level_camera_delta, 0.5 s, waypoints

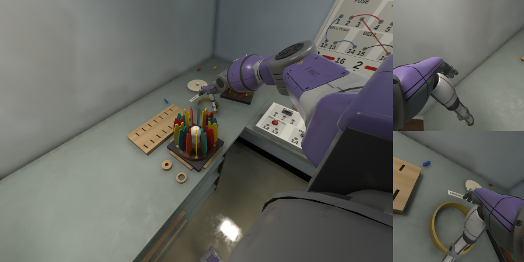R 60 523 644, 0 100 0, -46 0 89, 96, tips 15 -30 111, 21 125 110, 4 127 110, -13 128 107. L -461 145 44, 0 100 0, 65 0 -76, 96, tips 15 12 123, 21 -106 124, 4 -106 125, -13 -107 122. Base. Head -41 49. Camera 557, 0 76 65, 100 0 0

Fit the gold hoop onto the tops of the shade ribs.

R500516500t500510507i500488509m500487511r500487510 B500500500
